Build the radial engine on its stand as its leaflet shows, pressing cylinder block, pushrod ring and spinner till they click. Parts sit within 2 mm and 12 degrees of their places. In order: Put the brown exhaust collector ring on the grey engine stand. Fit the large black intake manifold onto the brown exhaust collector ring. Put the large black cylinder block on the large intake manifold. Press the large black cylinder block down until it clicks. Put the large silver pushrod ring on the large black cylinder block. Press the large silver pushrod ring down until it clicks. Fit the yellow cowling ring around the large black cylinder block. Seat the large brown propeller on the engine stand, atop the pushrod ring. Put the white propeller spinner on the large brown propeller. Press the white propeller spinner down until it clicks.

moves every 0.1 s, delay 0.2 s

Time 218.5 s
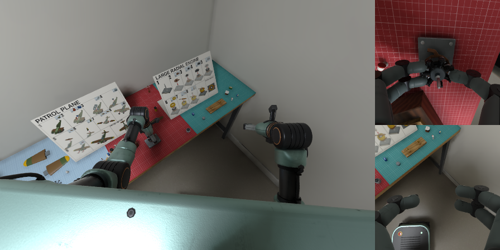C560 R575637330510580560600492495048t500466629i512532630m488531631e571629226 L447705347504600494562493422030t500525629i512478630m488478630e441623274

hold
hold
Lt500498500i500502500m500502500
Lt500499500i500501500m500501500
Lt500502500i500499500m500499500
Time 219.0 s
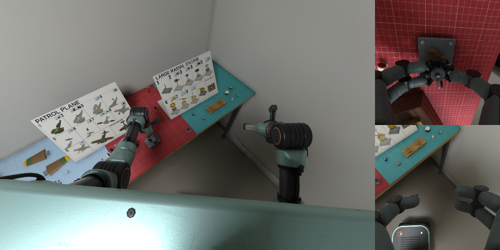C560 R575637330510580560600492495048t500466629i512532630m488531631e571629226 L447705347504600494562493422030t500525629i512478630m488478630e441624274

Lt500503500i500497500m500497500
Lt500504500i500496500m500496500
Lt500508500i500492500m500492500
Lt500506500i500493500m500493500
Lt500503500
hold
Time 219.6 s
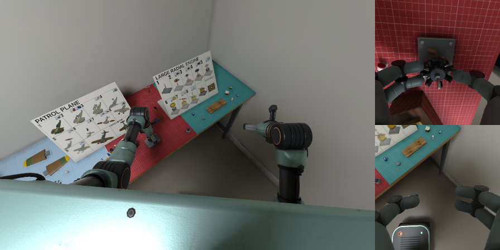C560 R575637330510580560600492495048t500466629i512532630m488531631e571629226 L447705347504600494562493422042t500531629i512472631m488472631e441624274

hold
L499497499m500499500
L499493499
L500490499
L500490499
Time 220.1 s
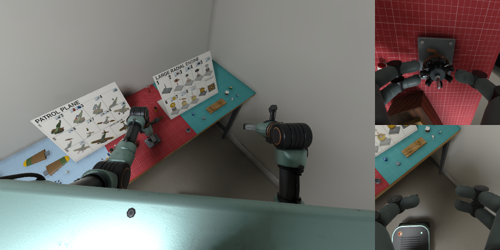C560 R575637330510580560600492495048t500466629i512532630m488531631e571629226 L447704347504600494562493422047t500533629i512469631m488469631e441624274

L500491499
hold
hold
hold
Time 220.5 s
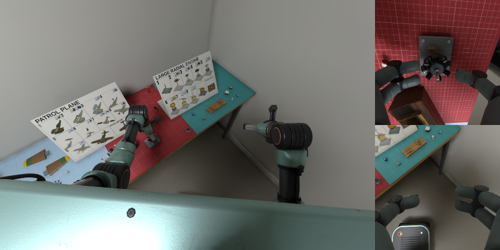C560 R575637330510580560600492495048t500466629i512532630m488531631e571629226 L447700347504600495562493422047t500533629i512469631m488468631e441624273

Lt500493500i500508500m500508500
Lt500489500i500512500m500512500
Lt500487500i500512500m500512500
Lt500490500i500512500m500512500
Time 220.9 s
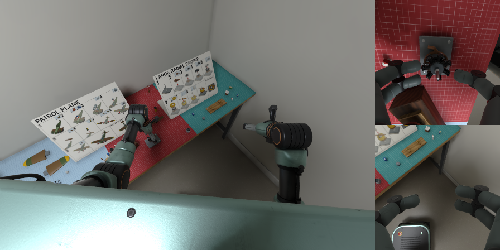C560 R575637330510580560600492495048t500466629i512532630m488531631e571629226 L447701347504600494562493422040t500529629i512472631m488472631e441624273

Lt500493500i500505500m500505500
Lt500495500i500505500m500505500
Lt500500498i500505498m500505498
Lt500502500i500502500m500502500
